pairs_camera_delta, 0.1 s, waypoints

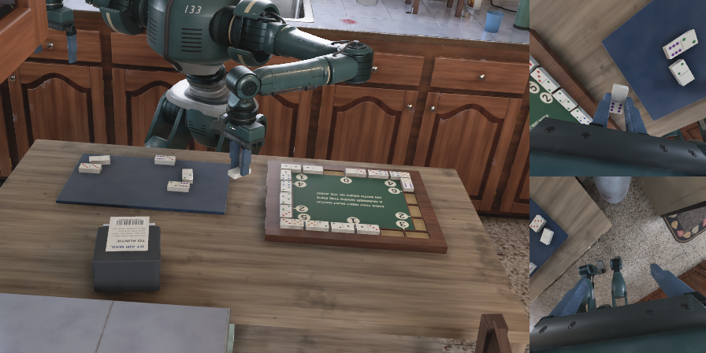R -544 -321 1653, -7 86 50, -88 -29 38, 110. L -58 -22 1482, -5 87 49, -66 -40 63, 24. Base. Camera 1647, 7 -86 -50

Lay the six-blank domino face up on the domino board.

R: position x=+0 y=+0 z=+0 rotation rx=+0.0 ry=+0.0 rz=+0.1 | L: position x=+126 y=+9 z=+5 rotation rx=+0.5 ry=-12.3 rz=-7.2 grip=-9 | base forward=+0 left=+0 turn_left=+0.0
